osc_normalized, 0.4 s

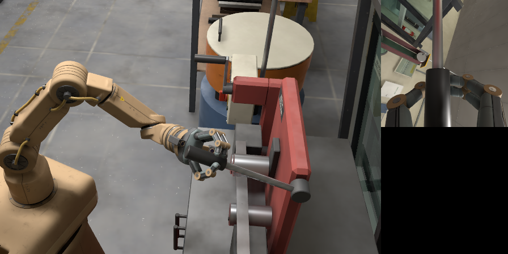R 140 -467 1269, -36 -89 28, 69 -5 73, 11, tips 0 -14 108, 10 12 109, -10 12 109. Camera -421 -660 1891, 67 31 -67, 45 -89 3

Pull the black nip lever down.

[-0.038, 0.070, -0.271, -0.175, -0.400, -0.030, 0.76, 0.000, 0.000, 0.000, 0.000, 0.000, 0.000, 0.000, 0.000, 0.000]
